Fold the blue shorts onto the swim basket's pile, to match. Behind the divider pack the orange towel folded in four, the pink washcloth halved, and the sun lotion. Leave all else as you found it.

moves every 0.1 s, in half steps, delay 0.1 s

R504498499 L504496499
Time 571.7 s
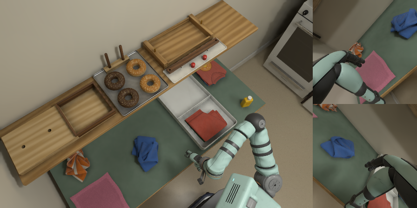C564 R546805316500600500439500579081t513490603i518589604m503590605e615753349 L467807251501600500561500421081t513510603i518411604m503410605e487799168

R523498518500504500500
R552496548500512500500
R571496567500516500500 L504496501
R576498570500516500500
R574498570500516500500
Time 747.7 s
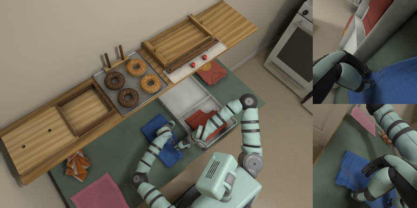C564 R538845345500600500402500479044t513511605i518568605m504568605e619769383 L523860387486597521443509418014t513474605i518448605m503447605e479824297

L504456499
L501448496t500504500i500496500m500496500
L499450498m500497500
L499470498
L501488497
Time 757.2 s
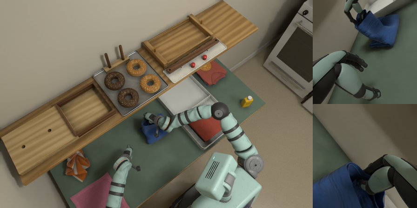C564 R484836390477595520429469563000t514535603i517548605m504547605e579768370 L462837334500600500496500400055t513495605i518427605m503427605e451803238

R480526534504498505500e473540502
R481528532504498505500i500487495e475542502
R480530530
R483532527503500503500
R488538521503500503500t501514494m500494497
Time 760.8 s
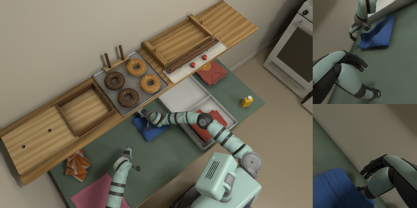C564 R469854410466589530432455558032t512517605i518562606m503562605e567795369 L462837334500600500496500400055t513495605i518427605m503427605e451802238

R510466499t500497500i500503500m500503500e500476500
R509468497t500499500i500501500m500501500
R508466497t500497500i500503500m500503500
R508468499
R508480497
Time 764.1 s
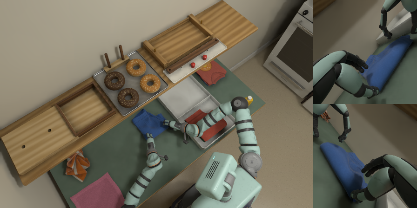C564 R518854384456587523423450540045t512511605i518568606m503568606e614787388 L490854363489587549519550416046t513490605i518432605m503431605e462839258

hold
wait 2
L502496499
R499498498
R497498497
hold
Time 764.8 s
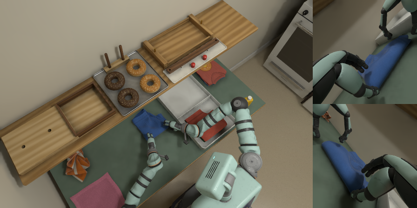C564 R518855384456587523423450540045t512511605i518568606m503568606e614788388 L491854363489587549519550415046t513490605i518432605m503431605e462840258

R501496497
hold
R500498500t500497500i500503500m500502500 L500498500t500502500i500498500m500498500
R496506499 L499508503
R491516497m500503500 L500516506t500503500i500497500m500498500
R486520496t500497500i500503500m500503500e477516501 L499520509t500503500i500497500m500497500
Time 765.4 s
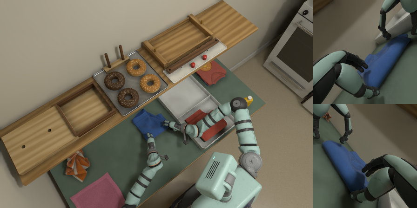C564 R517857384456587523423450540049t512508605i518570606m503570605e612789388 L491857364489587549519550415049t512492605i518430605m503429605e463841259

R487516500501500502500e479514501 L499518511500502500500
R488508502 L498510513
R487500506 L496500514
R483500512 L493500517
R483500512 L494500519
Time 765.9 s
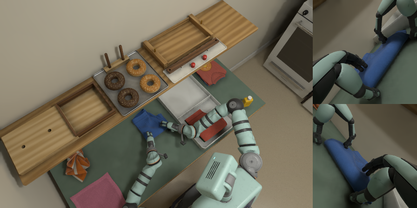C564 R513859385455587523423450540054t512506605i518573606m503572605e608791388 L490859368490587549518550415054t512494605i518428605m503427605e464841261

R483502512t501500499 L494498519
R484502514t501501499 L493498517
R485500511 L495500516
R486500509t500503500i500498500m500497500 L497500516t500497500i500503500m500503500
R493500504t500506501m500498500 L498500507t500495500m500502500
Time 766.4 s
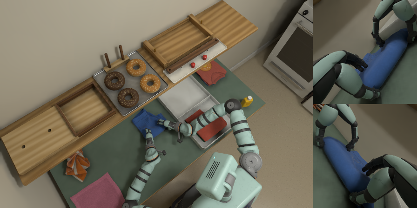C564 R509859388456587523423450540054t513506604i518572606m503572605e605792388 L488859372490587548519549415054t513495605i518428605m503427605e464840264

R501502502t500515499i499492499m500495499 L500502500t501486499i499509499m500505499
R506502498t501523498i499487499m500493499 L501502496t501477497i499514499m500507499
R507500496t501523495i499486498m500491498 L502500493t501477496i499515498m500509499
R507498496t501519496i500487498m500490499e497498499 L501498491t501481496i500513498m500510499
R507500496t500513496i500489498m500490499 L503498491t501486496i500512497m501510498
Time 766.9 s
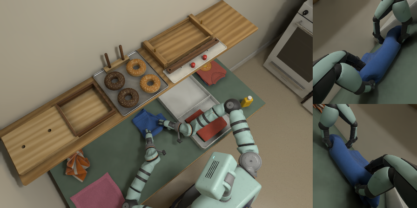C564 R510860388455586523423450540016t514530601i517557604m503562604e606792388 L488860372490587549519550415018t514471602i517444604m503437604e464841263

R507500496t500508498i500492498m500492499 L503500491m500509499
R507500496t500506498i500492498m500493499 L502502493i500508498m500507499
R507500496t500505499i500493499 L500500494t500493498i500509498m500505500
R507500496t500506498i500492498m500496499 L501500491t500492498i500510498m500505499
R508500497t500509497i499491497m500495499 L501500491t501491497i499511497m500506499
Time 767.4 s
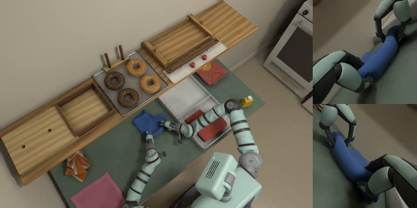C564 R511861387455586523423450540007t514534601i518554604m503554604e606793388 L489861370490587549518550415008t514467601i518447604m503445604e465842262

R508500497t500510496i499489497m501494499 L499500492t501490496i499512496
R508500497 L499500492t501489496i499513496m500507498
R509500497t500510496 L499500492
R509500497t500511496i500488496m500494498 L499502490
R510500499 L499502490t501488495i499514495m500506498
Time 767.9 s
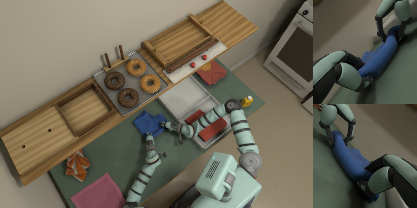C564 R512862386455586523423449540005t515535601i518554605m504553604e607793388 L489862369490587549518550415007t514466602i519447605m503447604e465843261

R508500499i499487496m500493498 Lm500507498
Rt500512495i499487496 Li498515495
hold
Ri500486496
Rt500512495m500492497 Lt500487495
Ri499486495 Li499515495m501507498
Rt500513495i498486495
Ri498485495 Li499516495
Lm500508497
Rt499513494m499492497 Lt501487494
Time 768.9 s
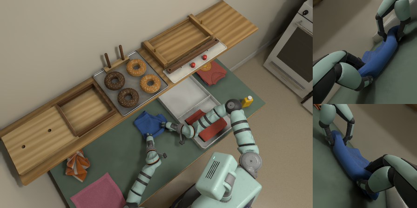C564 R512862386455586523423449540004t516536602i517553605m504552605e608794388 L489862368490586549518550415006t514466602i519447606m504448605e465843260

Lt501486494i498516494
Rm500491497 Lm500508497
Rt500514494
hold
hold
Ri500484494 Li498517494
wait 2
Lt501486494
hold
Lm501508497
R504496501 L497496497
R503484503499500496500 L495484497498498501500e492484507
R504470505498500494500 L493472498496498499500m500508497
R504464505498502494500 L493464498494498500500
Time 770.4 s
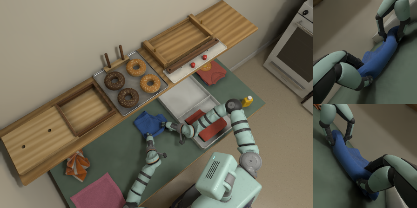C564 R512861386456587523423450540004t516536603i519553606m504551605e608792388 L489861368490587549519550415005t514466602i517448606m504449605e464842261

R504462505498502494500e500462494 L495460497494498500500t501485494
R506462506e502462493 L495462497
R506460506498502494500t498514493 L493460498494498502500m500508497
R504454507496502493500 L493452498492500501500i500517494
R504446507496500493500 L494446500491502499500
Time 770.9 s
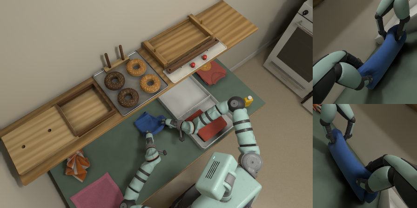C564 R512850387461590521421455541003t518536602i519553606m504550605e609779386 L489850369490589544519545413004t514465603i517448606m504450606e461833265

R506442506495500491500 L496444499491500499500
R506440504497502491500m500492497e496438476 L497442499489500499500t500484493m500508496
R504442505497502491500 L498440501489502499500
R504442507497500491500 L496440501491502499500
R504442507495500491500 L496442501492502501500i496517493
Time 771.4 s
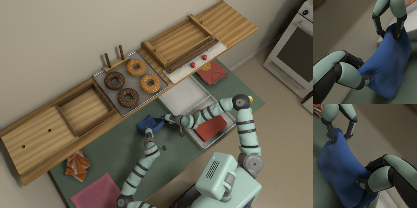C564 R513836388468593517417464543003t517536602i519553605m504550606e610764380 L489836370493593536518537409004t516466603i520449606m503450605e459821271

R504442505496502493500 L498442501490502501500
R504442505497502492500 L497442499489502499500
R506442504497500491500e495452466 L497442499491502499500
R506442504497500491500e498458469 L496440499491500499500
R506442506497502492500e499466473 L501442502491500499500
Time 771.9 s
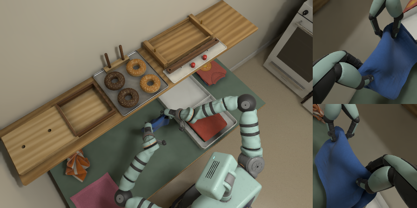C564 R513822389475596513415472544003t517536602i519553605m504550606e610750371 L489822371495596528517529406003t517465603i516448606m503451605e459809276

R516450510498502494500e514480485 L510452505494502500500
R527462512499500496500e527496499 L520462508496502501500
R532466515499500496500e536506507 L525464511496502501500
R535466516499500496500e537510509 L528464510496502501500
R532466515499500496500e538516513 L527464510498502501500
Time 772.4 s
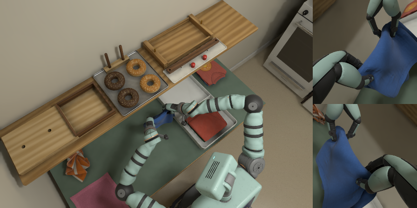C564 R517811392479597511414476545003t517536602i519553605m504549606e616748370 L493812373496597524515524404003t517465603i515449606m503451605e461802281

R535468516e539520515 L529466511498504501500
R547480522499502498500e546530518 L537478517498504501500
R558488529499502498500e552532517 L550488524500504500500
R561492532499502496500e552528510 L556492528503504501500
R563494532e548524505 L556494528503506501500
